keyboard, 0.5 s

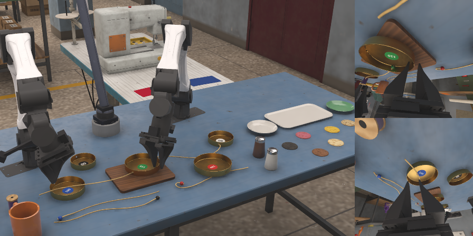R -339 714 1117, 35 93 12, -28 -2 96, 24. L -48 750 1254, -19 88 -43, 91 -1 -41, 22. Camera 782, 1 43 90, 100 -1 0

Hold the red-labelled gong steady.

R> d111 f5 w36 k3 e15 j11 x1 L> d10 r34 w12 k2 q4 j1
